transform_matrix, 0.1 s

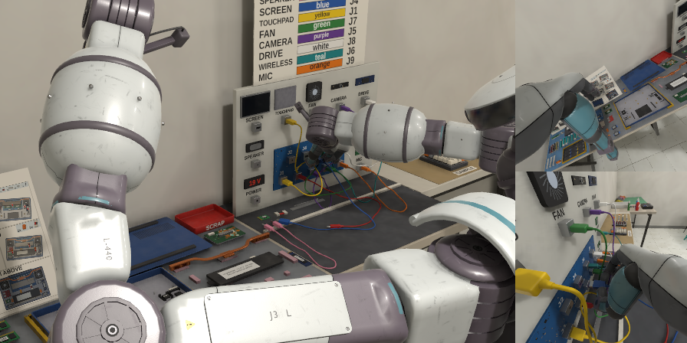R 1002 -403 125, 56 -3 -83, -6 -100 -1, 4, tips 24 40 133, 27 73 135, 9 55 78. L 609 460 482, 0 0 -100, -100 0 0, 119, tips 21 14 152, 30 -130 154, 6 -130 154. Base. Camera -397 959 887, 72 -58 -38, -63 -78 1
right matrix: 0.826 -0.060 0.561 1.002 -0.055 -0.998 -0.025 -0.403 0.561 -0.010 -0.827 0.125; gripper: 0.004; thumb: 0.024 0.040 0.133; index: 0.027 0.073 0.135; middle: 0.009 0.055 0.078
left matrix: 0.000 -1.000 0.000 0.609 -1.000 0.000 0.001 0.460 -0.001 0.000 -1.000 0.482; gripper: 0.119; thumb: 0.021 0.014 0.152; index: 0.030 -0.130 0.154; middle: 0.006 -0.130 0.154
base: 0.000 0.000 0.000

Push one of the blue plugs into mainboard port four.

right matrix: 0.821 -0.060 0.567 1.008 -0.052 -0.998 -0.030 -0.404 0.568 -0.005 -0.823 0.124; gripper: 0.000; thumb: 0.026 0.052 0.128; index: 0.029 0.061 0.129
left matrix: 0.000 -1.000 0.000 0.609 -1.000 0.000 0.000 0.461 0.000 0.000 -1.000 0.482
